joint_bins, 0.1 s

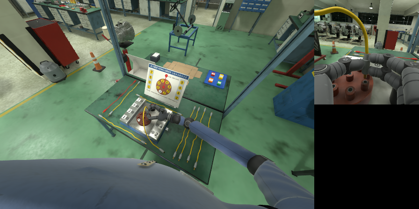R joints 34 27 -77 98 -13 15 125, 565 274 967, 2 100 -5, 100 -2 2, 8, tips 0 -17 159, 15 13 160, -15 14 160. Torso joints 911. Base. Head 20 53. Camera 125 21 1718, 56 21 -80, 35 -94 0

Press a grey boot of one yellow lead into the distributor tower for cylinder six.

128 128 128 127 128 129 127 0 128 128 128 128 128 128 128 128 128 128 128 128 128 128 128
